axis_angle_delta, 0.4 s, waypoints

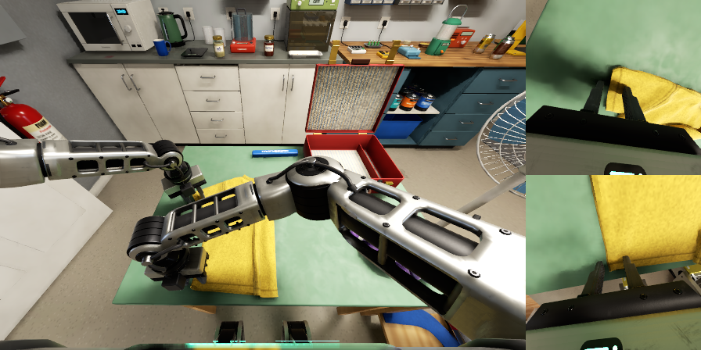R 214 172 21, -10 -8 -99, 6 -100 7, 34. L 458 231 21, 6 -4 -100, 50 -87 7, 34. Base. Head 0 49. Camera 118 0 525, 66 0 -75, 0 -100 0

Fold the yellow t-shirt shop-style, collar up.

right position: -0.1 0.0 -0.9; rotation: 0.11 -0.16 -0.98 0.6
left position: 0.0 0.0 -1.1; rotation: -0.46 -0.76 -0.45 0.1
base: 0.0 0.0 0.0
